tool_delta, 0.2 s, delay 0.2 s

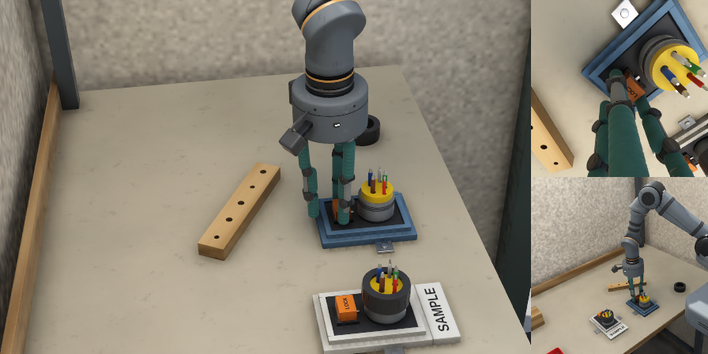R 65 779 1003, 2 100 0, 99 -2 11, 36. Camera 1677, -2 59 81, 100 4 0

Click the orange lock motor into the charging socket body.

R499499501501500500514
